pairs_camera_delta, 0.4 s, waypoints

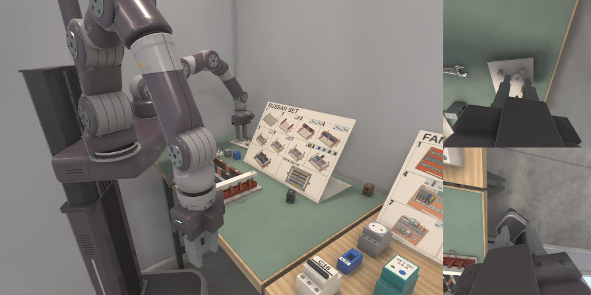R -36 208 480, 5 92 38, -62 33 -71, 36. L 112 -64 1355, 6 92 38, 91 -21 37, 29. Base. Camera 1361, -6 -92 -38

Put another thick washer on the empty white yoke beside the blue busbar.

R: position x=+0 y=+0 z=+0 rotation rx=+0.1 ry=+0.0 rz=+0.0 | L: position x=+1 y=+15 z=+6 rotation rx=+0.0 ry=+0.0 rz=-0.1 | base forward=+0 left=+0 turn_left=+0.0
